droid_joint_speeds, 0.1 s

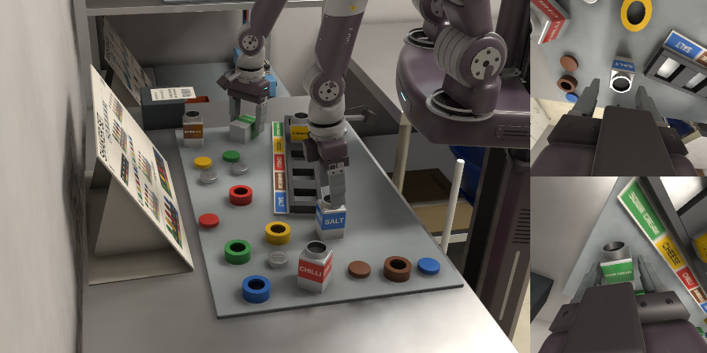R joints -6 49 23 81 5 26 121, 501 -134 46, 2 4 -100, -87 49 0, 66. L joints 20 19 32 117 -5 21 0, 301 284 118, -14 -2 -99, 27 -96 -2, 66. Torso joints 750. Base. Camera 377 1403 796, 4 -86 -51, -100 -6 2

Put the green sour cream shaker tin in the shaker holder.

[0.30, -0.38, 0.52, 0.06, 1.88, -0.30, -2.08, 0.30, 0.00, 0.00, 0.00, 0.00, 0.00, 0.00, 0.00, 0.29, 0.000, 0.000, 0.000, 0.00]
